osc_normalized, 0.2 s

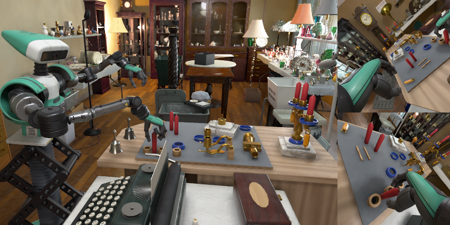R 599 -179 100, 0 0 -100, 91 42 0, 40, tips 15 19 125, 23 75 125, 6 74 126, -10 41 66, -21 39 60. L 501 241 262, 24 -9 -97, -91 33 -26, 41, tips 15 -19 125, 24 -74 126, 6 -75 125, -10 -40 66, -22 -39 60. Base. Camera 624 -1315 609, 3 95 -32, 100 -4 0

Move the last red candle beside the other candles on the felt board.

[0.000, 0.000, 0.000, 0.000, 0.000, 0.000, 0.39, 0.000, 0.013, 0.000, 0.000, -0.019, 0.000, 0.000, -0.018, 0.000, 0.000, 0.000, 0.000, 0.000, 0.000, 0.000, 0.000, 0.000, 0.000, 0.000, 0.000, 0.000, 0.15, 0.000, 0.000, 0.000, 0.000, 0.000, 0.000, 0.000, 0.000, 0.000, 0.000, 0.000, 0.000, 0.000, 0.000, 0.000, 0.000, 0.000, 0.000]
